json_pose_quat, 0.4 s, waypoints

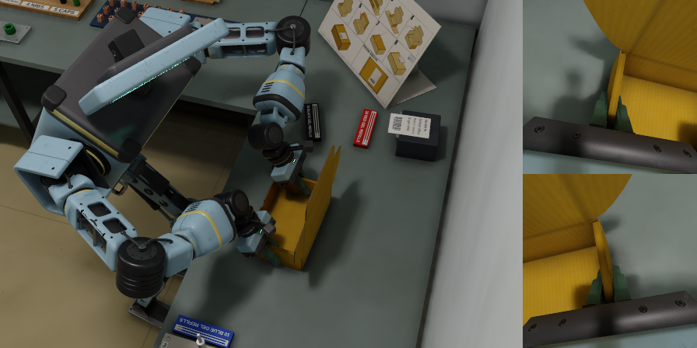R 543 -118 828, 57 1 -82, 2 -100 0, 12. L 539 105 839, 57 2 -82, 4 -100 1, 9. Base. Camera 890 -834 2229, -28 54 -80, 91 41 -4
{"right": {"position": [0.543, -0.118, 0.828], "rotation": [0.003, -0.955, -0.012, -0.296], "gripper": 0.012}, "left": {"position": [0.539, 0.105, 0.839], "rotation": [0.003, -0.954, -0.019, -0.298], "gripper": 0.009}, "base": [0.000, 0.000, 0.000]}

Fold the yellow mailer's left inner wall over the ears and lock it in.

{"right": {"rotation": [0.004, -0.955, -0.015, -0.296], "gripper": 0.007}, "left": {"position": [0.538, 0.105, 0.818], "rotation": [0.005, -0.955, -0.021, -0.297], "gripper": 0.007}}
